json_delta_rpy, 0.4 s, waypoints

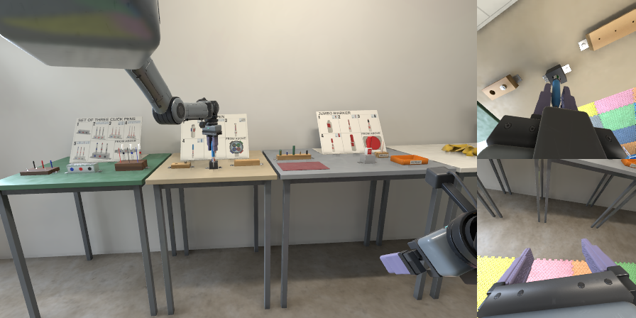R 444 -307 83, 42 64 -65, 91 -30 30, 94. L 462 656 108, 0 0 -100, 45 -89 0, 23. Base. Camera 12 -477 340, 46 86 -24, 88 -47 -2

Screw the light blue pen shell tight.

{"right": {"position": {"x": 0.1, "y": 0.0, "z": 0.1}}, "left": {"position": {"x": -0.1, "y": 0.0, "z": -0.2}, "rotation": {"roll": -0.1, "pitch": 0.0, "yaw": 50.2}}, "base": {"forward": 0.0, "left": 0.1, "turn_left": 0.0}}
